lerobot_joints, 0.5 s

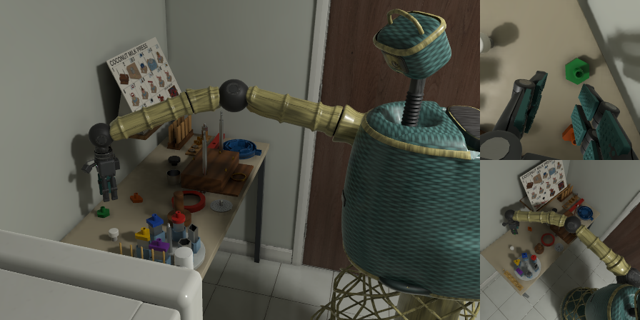R joints 103 12 44 44 132 72 -13, 1024 -166 107, 0 1 -100, 54 -84 -1, 45. Torso joints 581. Camera 426 1236 1005, 7 -89 -46, -100 -9 2
{"j1.pos": 103.2, "j2.pos": 11.7, "j3.pos": 44.1, "j4.pos": 44.0, "j5.pos": 132.3, "j6.pos": 72.1, "j7.pos": -12.9, "grip.pos": 40, "t1.pos": 580.7}

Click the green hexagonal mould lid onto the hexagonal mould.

{"j1.pos": 98.3, "j2.pos": 9.3, "j3.pos": 43.7, "j4.pos": 34.7, "j5.pos": 133.0, "j6.pos": 72.8, "j7.pos": -8.3, "grip.pos": 40, "t1.pos": 580.7}
